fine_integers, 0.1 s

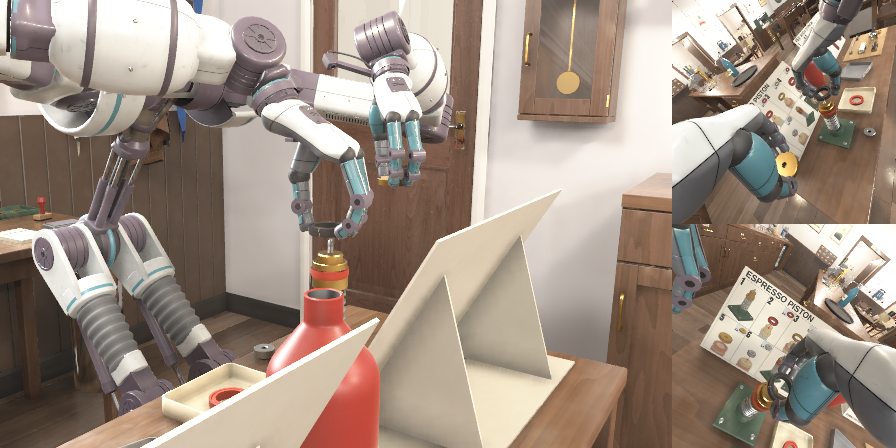R 679 -256 225, 0 0 -100, 100 0 0, 46, tips 22 25 153, 33 91 154, 9 90 154. L 659 -32 267, 0 0 -100, -77 64 0, 42, tips 21 -24 153, 30 -87 155, 5 -86 154. Base. Camera 1177 -997 408, -53 82 -20, 84 55 1
67914,-25645,22528,22232,22169,-26,4581,2168,2454,15337,3339,9125,15449,924,9025,15443,65900,-3229,26706,-13379,28413,32,4175,2106,-2417,15328,2979,-8656,15504,519,-8608,15425,0,0,0

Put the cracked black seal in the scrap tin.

67874,-29890,23728,23545,20771,-27,3097,2256,3879,15125,3245,8492,15363,909,8260,15247,65853,-3275,26799,-13375,28407,37,2687,2224,-3872,15105,2960,-7623,15272,554,-8236,15322,24,6,2
